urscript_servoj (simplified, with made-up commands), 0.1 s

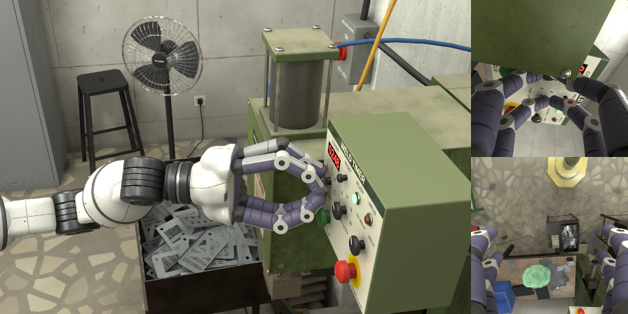R joints 161 12 -129 68 -23 107 119, 549 -158 1521, 0 0 -100, -20 98 0, 202, tips 29 -117 235, 29 116 235, -29 116 235, -29 -116 235. L joints 72 30 -41 97 15 -56 -127, 1036 275 1412, 99 -13 4, -1 21 98, 24, tips 29 24 234, 29 -26 234, -29 -11 229, -29 11 229. Torso joints 598. Camera 870 -519 2004, 1 84 -55, 100 -2 0
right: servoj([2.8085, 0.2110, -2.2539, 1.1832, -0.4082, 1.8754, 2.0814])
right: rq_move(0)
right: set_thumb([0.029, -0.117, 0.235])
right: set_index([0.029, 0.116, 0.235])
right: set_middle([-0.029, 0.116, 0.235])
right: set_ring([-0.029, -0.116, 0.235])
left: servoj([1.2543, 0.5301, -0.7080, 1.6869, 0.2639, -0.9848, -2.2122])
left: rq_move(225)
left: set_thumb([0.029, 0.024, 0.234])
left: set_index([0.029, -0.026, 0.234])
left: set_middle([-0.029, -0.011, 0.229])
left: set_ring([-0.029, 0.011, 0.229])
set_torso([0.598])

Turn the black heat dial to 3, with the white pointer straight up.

right: servoj([2.8074, 0.2107, -2.2540, 1.1824, -0.4083, 1.8754, 2.0810])
left: servoj([1.2004, 0.4890, -0.6467, 1.6879, 0.1865, -0.9519, -2.0841])
left: rq_move(243)
left: set_thumb([0.029, 0.013, 0.230])
left: set_index([0.029, -0.008, 0.228])
left: set_middle([-0.029, -0.008, 0.228])
left: set_ring([-0.029, 0.009, 0.228])
